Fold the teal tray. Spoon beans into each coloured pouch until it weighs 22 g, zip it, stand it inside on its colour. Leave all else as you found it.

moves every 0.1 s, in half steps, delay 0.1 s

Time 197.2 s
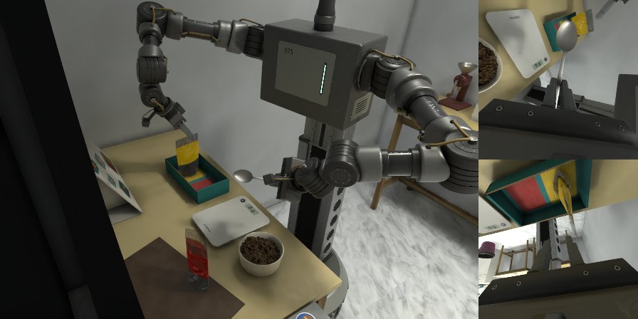C533 R454653527549583527451501587030e422563564 L523649452463560571521431569009e610591394

R525496367499552499500
R525494367499550499500 L500498500499500501500
R525492367499550499500
R523492365499550499500
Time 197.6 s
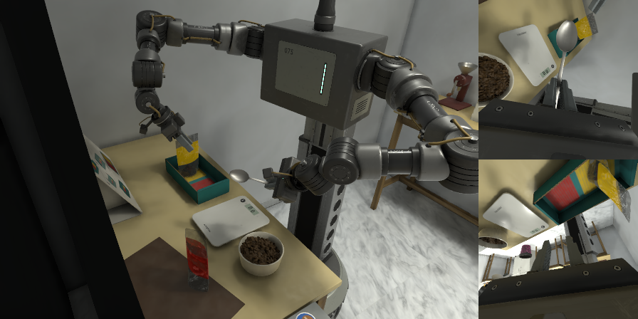C533 R459652501556582509483501599030e423568555 L521649451459562567527439574009e610591393

R523494365499548499500
R525494364499546499500
R526494365499546499500e521522440
R525494367500544500500
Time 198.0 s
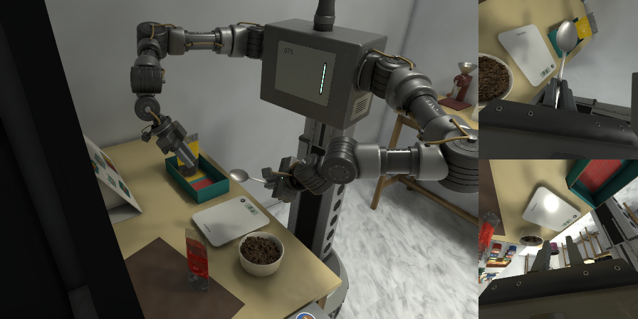C533 R464651474557582491515501599030e426574544 L520649451459563567527439574009e610591393

R525496367499544501500
R525496367497544500500
R526498368497544500500 L500500500
R525500367500542500500 L500500500
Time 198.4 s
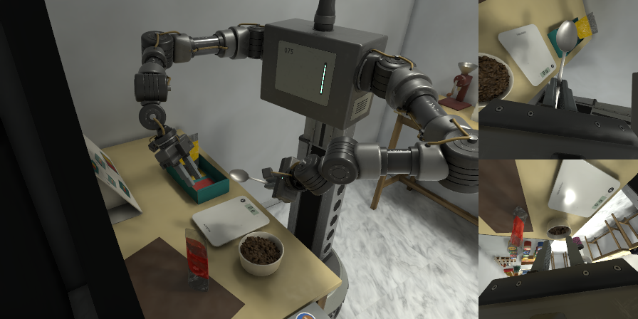C533 R469650448552581474543501590030e432578531 L520650451459563567527438574009e610591393

R526502368500540500500
R526502368499540501500
R524504375499540501500
R519504396499534501500
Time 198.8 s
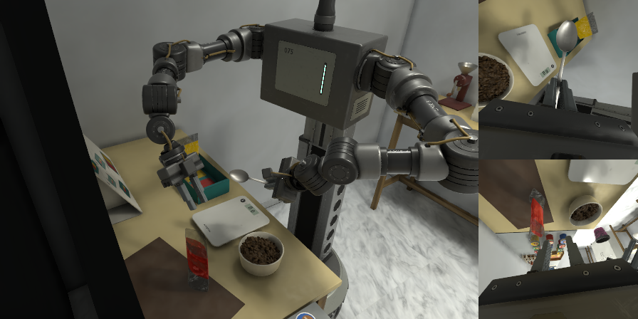C533 R474650422544581461566500575030e445582514 L520650451459563567527438574009e610591393

R514504423499524501500
R506502456499514501500
hold
hold
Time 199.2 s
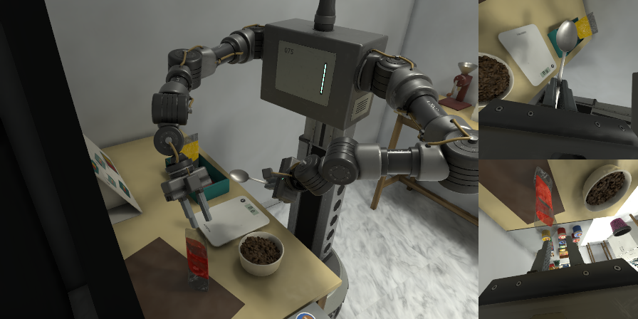C533 R477651409538581455576500565030e458584502 L521650451459562567527438574009e610591393

hold
hold
R501522499500498500500
R504544499500496500500
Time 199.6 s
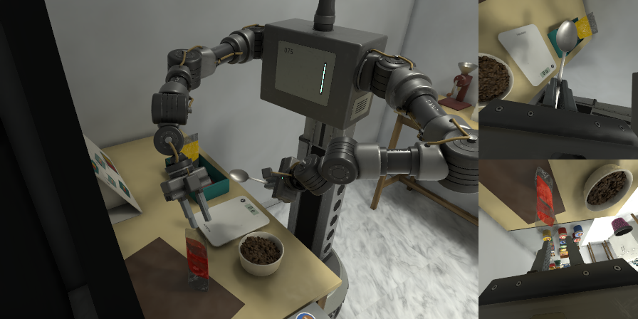C533 R477651409538581455576501565030e458584503 L520650451459563567527438574009e610591393

R506558500500496500500
R503554500500496500500
R501548501
R501538501
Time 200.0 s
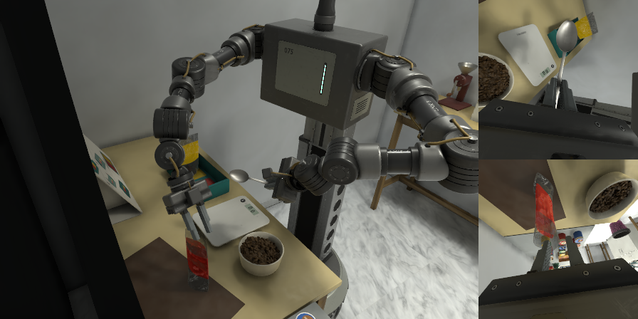C533 R477662409539581456574500567030e460590501 L520650451459563567527438574009e610591394

R501524501
hold
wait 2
R500498500500500500470
hold
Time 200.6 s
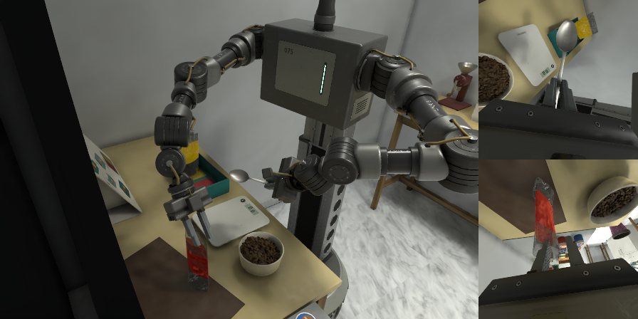C533 R478666409539581456574501567030e462593500 L520650451459562567527438574009e610591393

hold
hold
hold
hold
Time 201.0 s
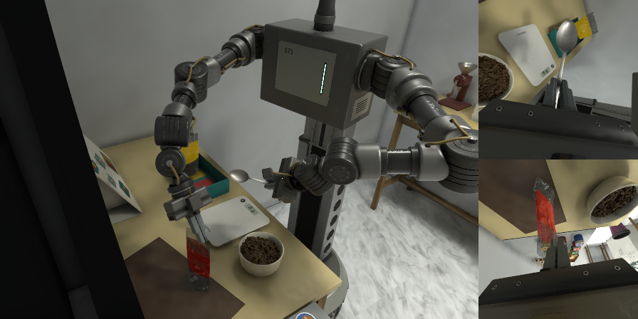C533 R478666409539581456574501567001e462593500 L521650451459562567527438574009e610591393

hold
hold
R500492500
R499476501
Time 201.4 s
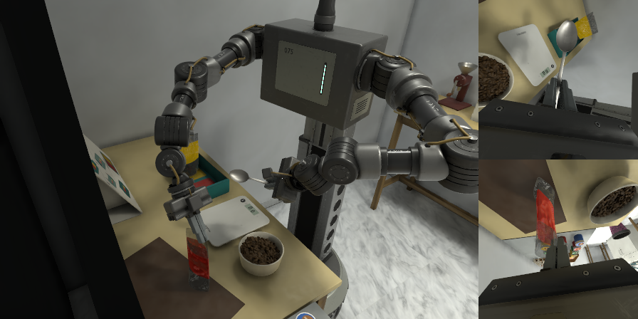C533 R478666409539581456574501567001e462593500 L521650451459562567527438574009e610591393

R499456501
R499440501
R502444509500496500500
R505460520500492500500
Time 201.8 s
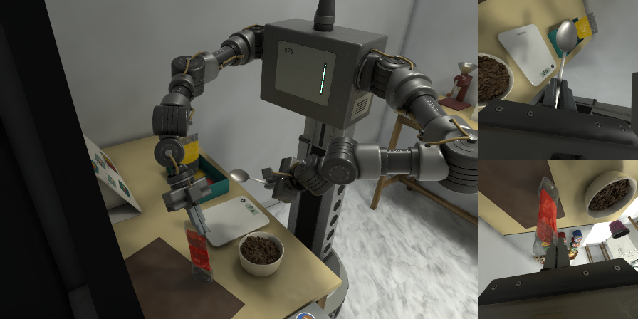C533 R477657409539581456574501567000e460589501 L520650451459562567527438574009e610591393

R506482543500486500500
R510494567499478499500
R511502590499474499500
R513506604500472500500
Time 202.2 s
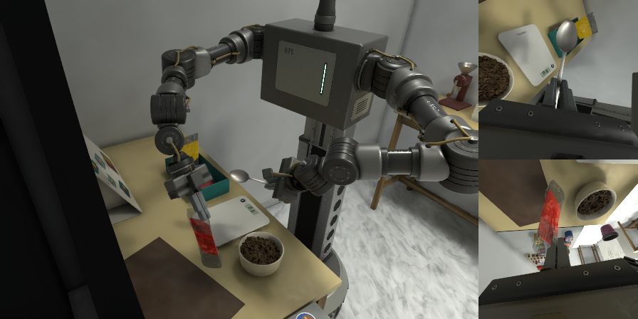C533 R479653418543581460566501575000e452586507 L521650450459562567527438574009e610591393

R513506610500472500500
R513504610501474499500e443498574
R513504612501476499500
R512500611501478499500
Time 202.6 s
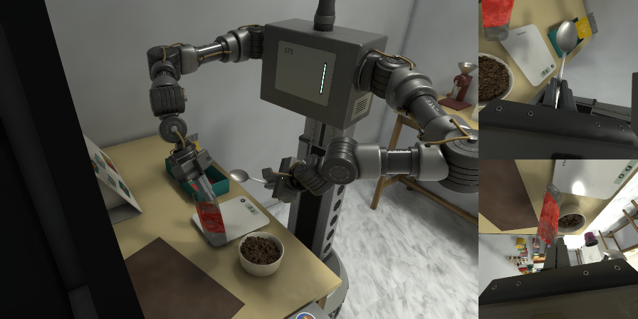C533 R481654440550581469552501585000e439587521 L520650451459562567527438574009e610591393

R509498602501482499500
R507494588501486499500
R505502565501490499500
R504514540
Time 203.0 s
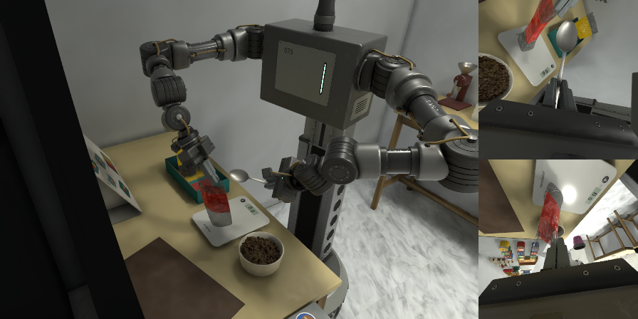C533 R483654459553581474542501591000e430587535 L520650451459563567527438574009e610591393

R503528519500496500500
R501536507
R501534504
R502528509
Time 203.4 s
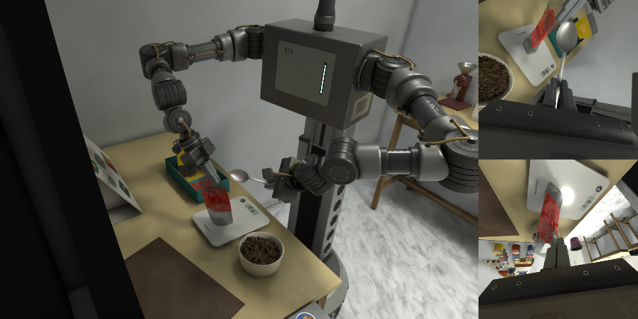C533 R483659463553581476540501592000e428590538 L520650451459563567527438574009e610591393

R506518513
R509510519
R508504517
hold
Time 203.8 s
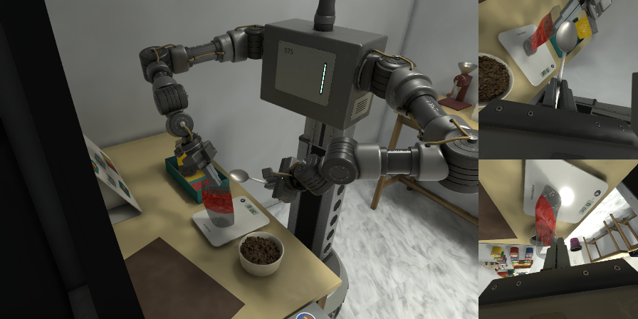C533 R485663465553581476540501592000e428593540 L520650451459563567527438574009e610591393

hold
hold
hold
hold
hold
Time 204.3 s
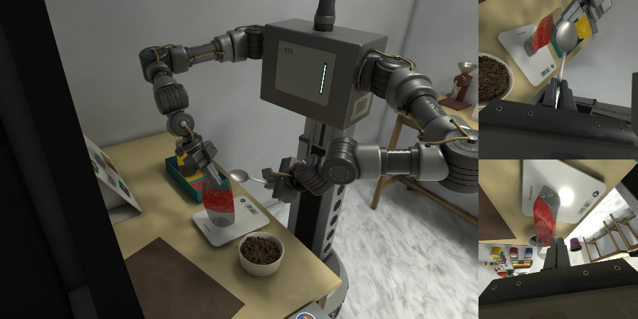C533 R485663466553581476540501592000e428593541 L520650451459562567527438574009e610591393

hold
hold
hold
hold
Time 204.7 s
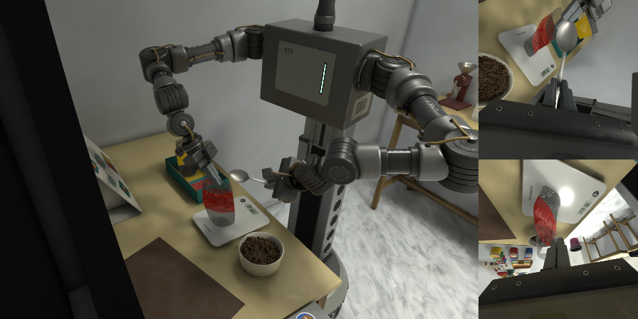C533 R485663466553581476540501592000e428593541 L520650451459562567527438574009e610591393

hold
hold
hold
hold
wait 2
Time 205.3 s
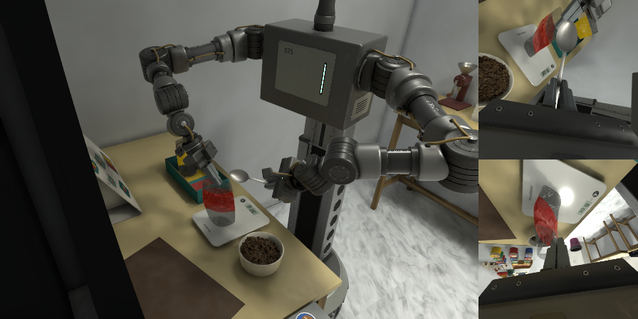C533 R485663466553581476540501592001e428593541 L520650451459563567527438574009e610591393

hold
hold
hold
hold
hold
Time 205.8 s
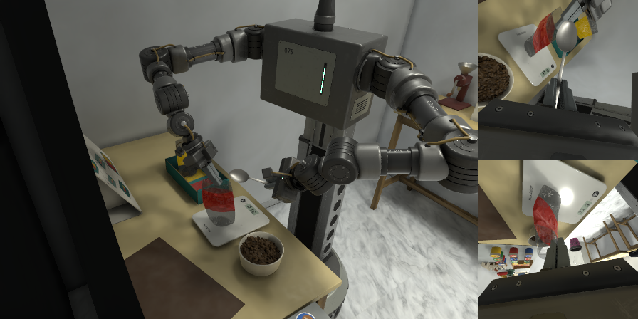C533 R485663466553581476540501592001e428593541 L520650451459563567527438574009e610591393

hold
hold
hold
hold
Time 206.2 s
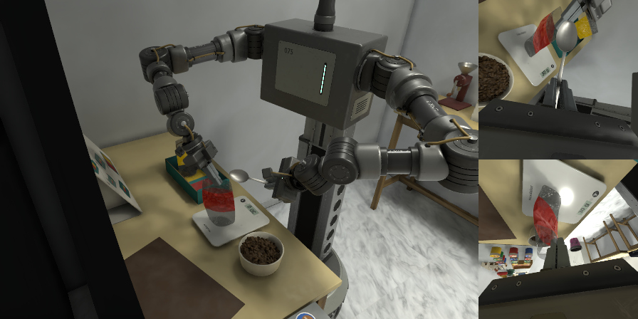C533 R485663466553581476540501592001e428593541 L520650451459563567527438574009e610591393

hold
hold
hold
hold
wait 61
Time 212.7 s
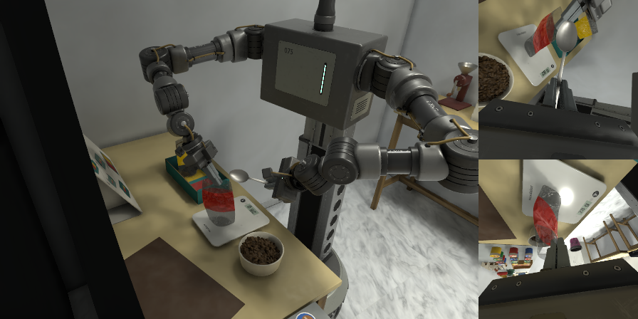C533 R485663466553581476540501592001e428593541 L520650451459563567527438574009e610591393

hold
hold
hold
hold
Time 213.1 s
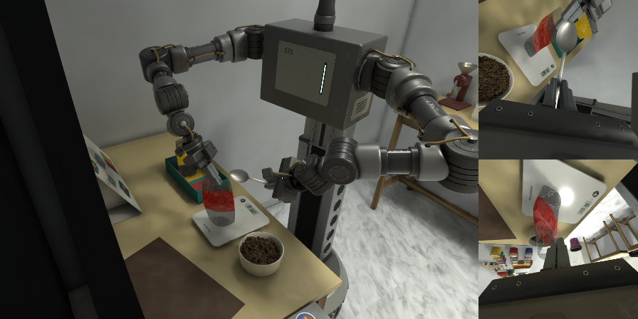C533 R485663466553581476540501592000e428593541 L520650451459563567527438574009e610591393

hold
hold
hold
hold
